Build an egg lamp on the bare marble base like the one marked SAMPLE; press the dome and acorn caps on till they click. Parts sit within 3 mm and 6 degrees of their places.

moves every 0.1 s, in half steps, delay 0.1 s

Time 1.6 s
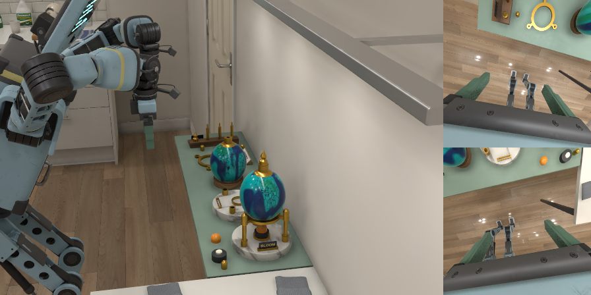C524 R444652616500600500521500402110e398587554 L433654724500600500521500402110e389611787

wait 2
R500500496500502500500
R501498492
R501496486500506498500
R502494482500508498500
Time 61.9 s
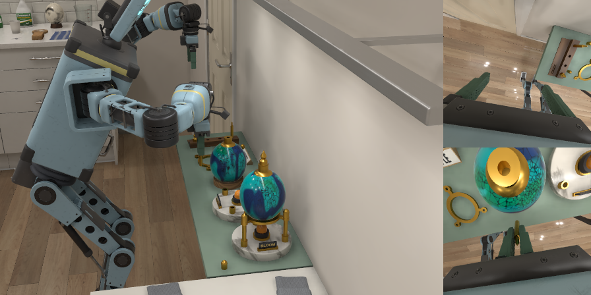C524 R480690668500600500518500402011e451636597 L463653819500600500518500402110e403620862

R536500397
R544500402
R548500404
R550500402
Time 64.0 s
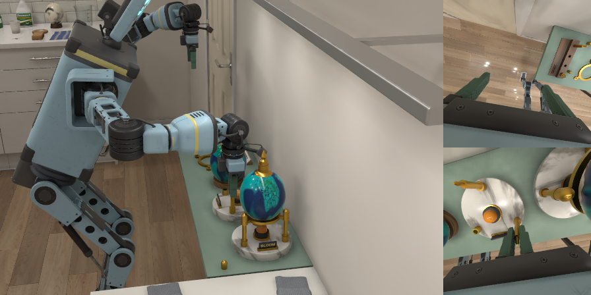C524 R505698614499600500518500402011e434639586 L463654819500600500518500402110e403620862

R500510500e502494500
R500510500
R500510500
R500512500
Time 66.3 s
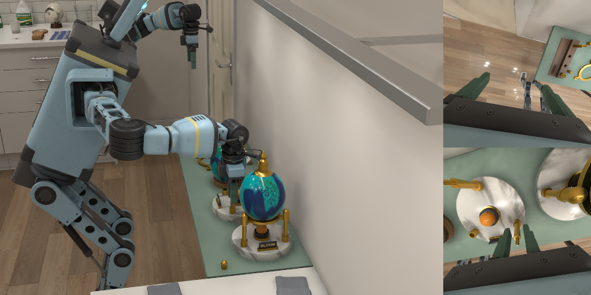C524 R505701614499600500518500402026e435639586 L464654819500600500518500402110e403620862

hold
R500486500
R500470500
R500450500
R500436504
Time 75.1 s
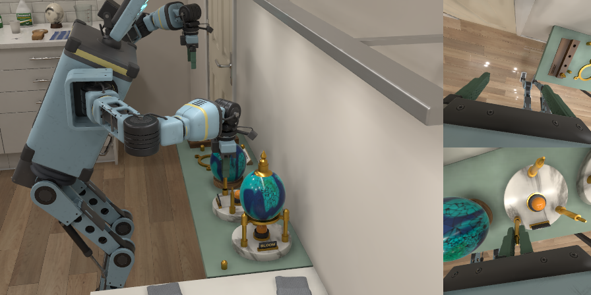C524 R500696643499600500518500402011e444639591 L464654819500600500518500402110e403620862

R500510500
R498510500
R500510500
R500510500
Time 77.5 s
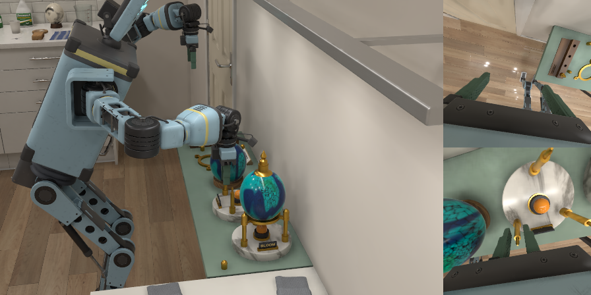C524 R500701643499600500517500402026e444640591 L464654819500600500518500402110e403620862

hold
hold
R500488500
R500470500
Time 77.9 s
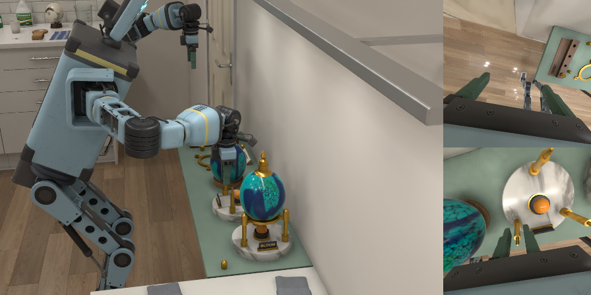C524 R500700643499600500517500402026e444640591 L464654819500600500518500402110e403620862

R500450500
R496438504500500500508
R472442519500498500500
R444458539500496502522
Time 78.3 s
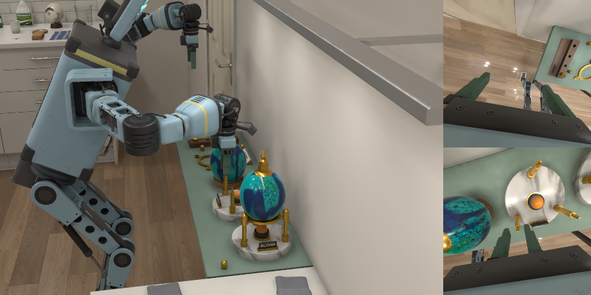C524 R496687646499600500519500402040e443637591 L464654819500600500518500402110e403620862

R430486556500494500500
R427508567500492500521
R436524578500490502500e528500519
R451528588500490502519
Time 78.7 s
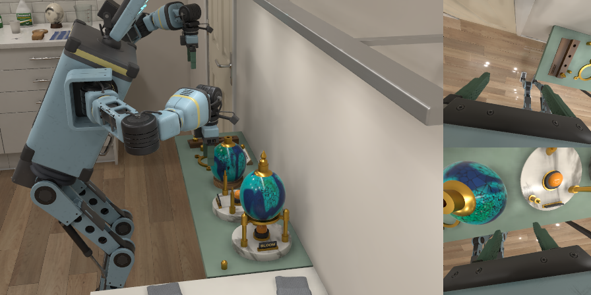C524 R483689659499600500524500403068e445637592 L463653819500600500518500402110e403620862

R463528595500490500500
R466528599502490500519
R472528598502490500500
R476530598500490500512e571514575
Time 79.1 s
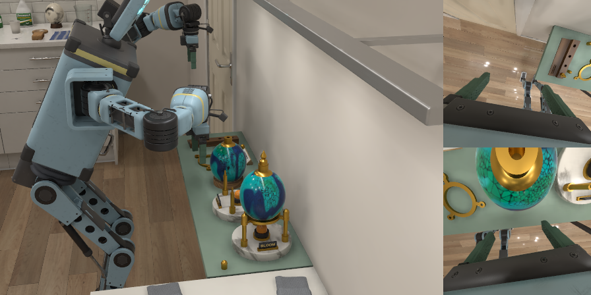C524 R475695679499600500531500405101e459640604 L463654819500600500518500402110e403620862

R484532599500490500500e568512583
R498532600502492500500e562516590
R515536596502492500500e552522589
R529540591500492500500e544524589
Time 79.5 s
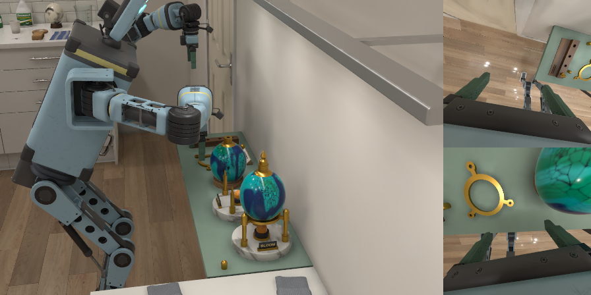C524 R475702701499600500537500407110e473644624 L463653819500600500518500402110e403620862

R540546584500492500500e534526584
R545550577500492500500e525530575
R539546556e514524558
R527538535
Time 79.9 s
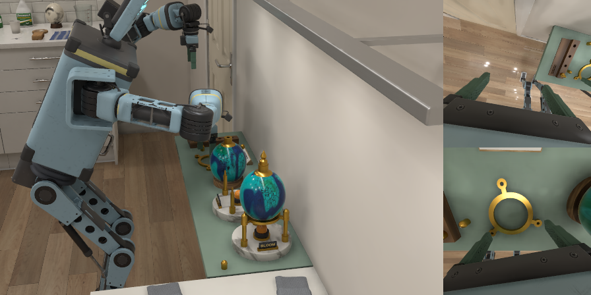C524 R483712717498600499541500409110e478649640 L464654819500600500518500402110e403620862

R515522515502500498500
R504508504
hold
hold
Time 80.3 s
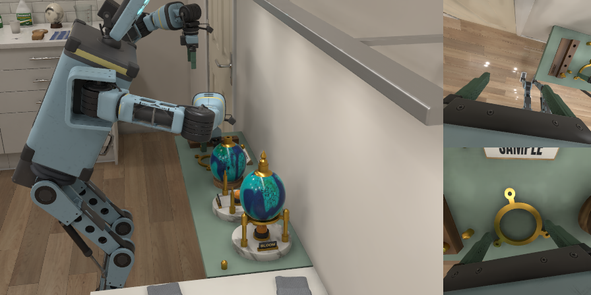C524 R484715719499600500541500409110e479651642 L463654819500600500518500402110e403619862

R504508498
R508516499
R506520499
R502518498
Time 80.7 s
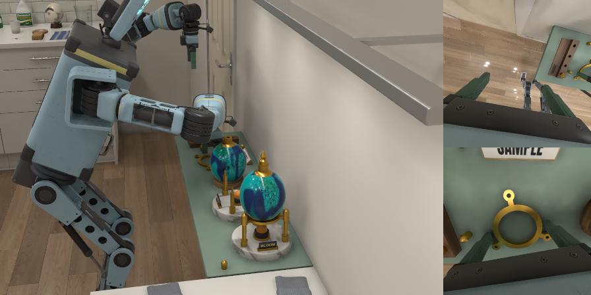C524 R486717718499600500541500409110e478652642 L464654819500600500518500402110e403619862

R500512500
R500506500
hold
R500502500500500500460
R500502500500500500460
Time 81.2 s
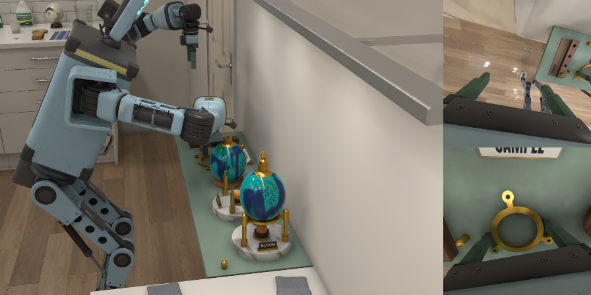C524 R486719718499600500541501409110e478653642 L463653819500600500518500402110e403619862

R500502500500500500460
R500502500500500500490
R500502500500500500490
R500502500500500500490
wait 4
R498478496
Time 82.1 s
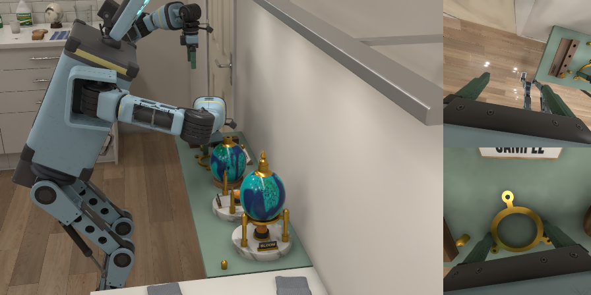C524 R486719718499600500541501409101e478653642 L463654819500600500518500402110e403619862

R493454487
R483428470500502500500
R471418451500504500500e491454449
R464416440500506500500e484452438
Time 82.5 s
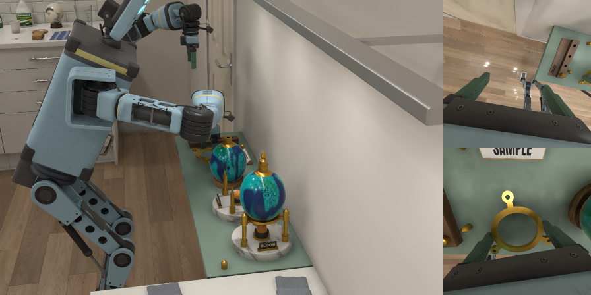C524 R481703711500600501540501408101e477646635 L464654819500600500518500402110e403620862

R460420432500506502500e476456433
R463424428498506502500
R467428424498506502500
R472428419500508500500
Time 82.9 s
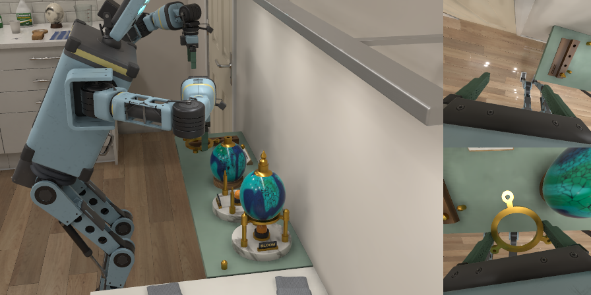C524 R474689697499600500536500407101e471638620 L464654819500600500518500402110e403620862

R476432415500508500500
R485442408500508502500
R495452403500508502500
R512466399498508500500
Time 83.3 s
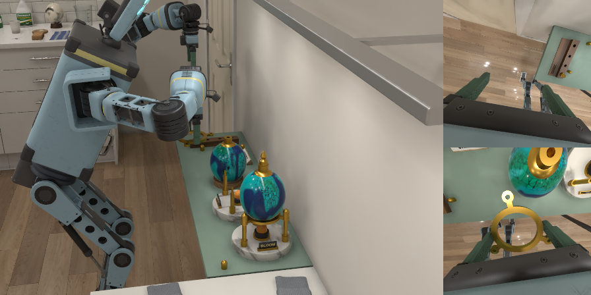C524 R471677678499600501531501405101e458633603 L464654819500600500518500402110e403620862

R526480398498508500500
R546496404500508502500
R563508412500506500500e449502465
R574516421498506500500
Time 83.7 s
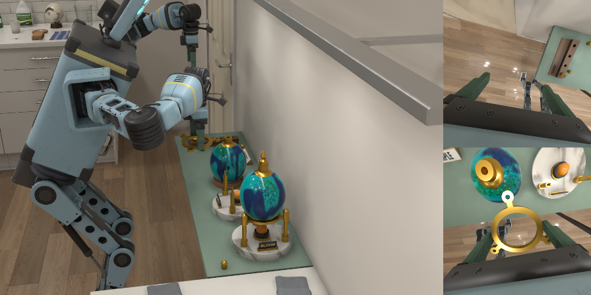C524 R480676658499600501526501403101e444634591 L463653819500600500518500402110e403620862

R580520425498506498500
R581524430498506500500
R581526430500506500500
R581532432500506498500
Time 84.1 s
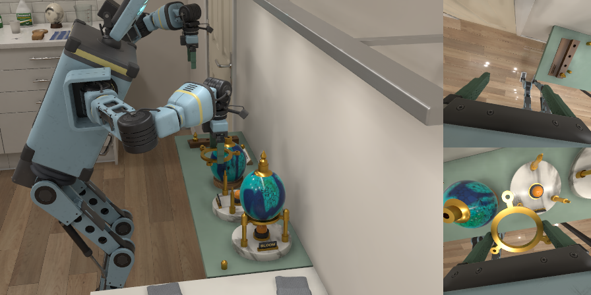C524 R497680642498600501522501402101e442636590 L464654819500600500518500402110e403620862

R577536435498504498500
R561536450
R543532468
R524520484
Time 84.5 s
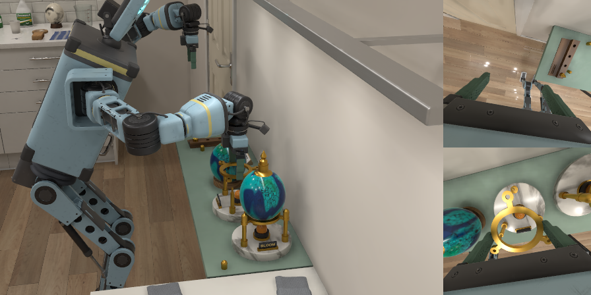C524 R510688630499600500520500402101e444638592 L464654819500600500518500402110e403620862

hold
hold
R500500502
hold
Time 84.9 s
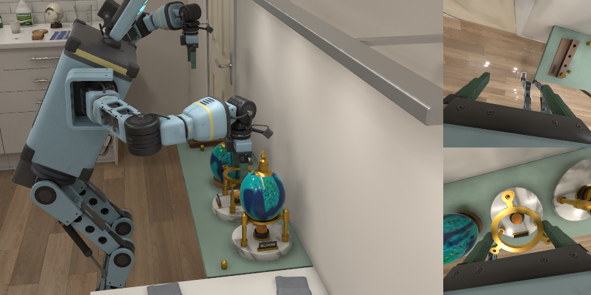C524 R511689630499600500520500402101e445638592 L463653819500600500518500402110e403620862

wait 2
R500502502500502500500
R500504502
R500506500
R500506500
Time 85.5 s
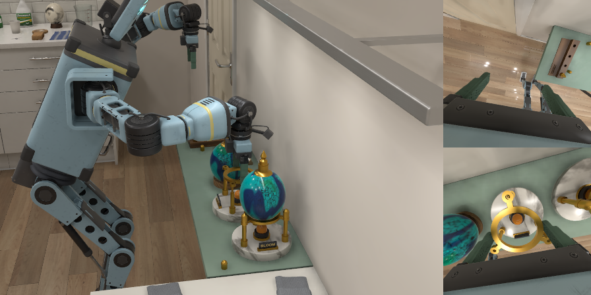C524 R511690631499600500519500402101e445639592 L464654819500600500518500402110e403620862

R498508500
R498508500
R500508500
R500508500
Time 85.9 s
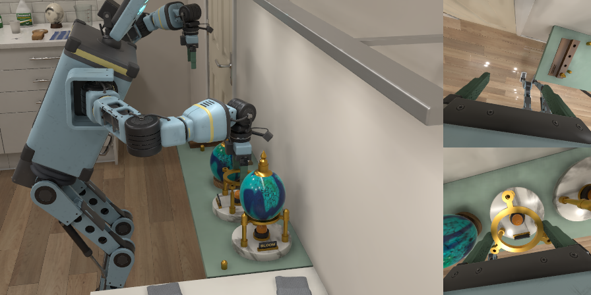C524 R511691630499600500519500402101e445639592 L464654819500600500518500402110e403620862

R500510500
R500510500
R500510500
R500508500
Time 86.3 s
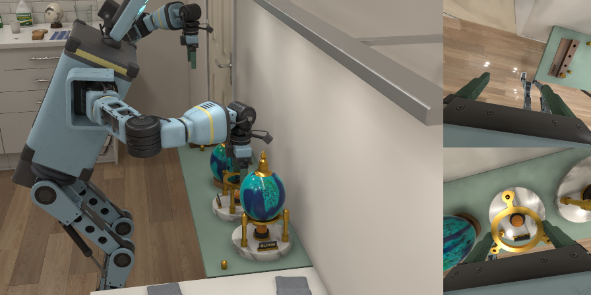C524 R511694630499600500519500402101e445640592 L464654819500600500518500402110e403620862

R500508500
R500506500
hold
R500506500
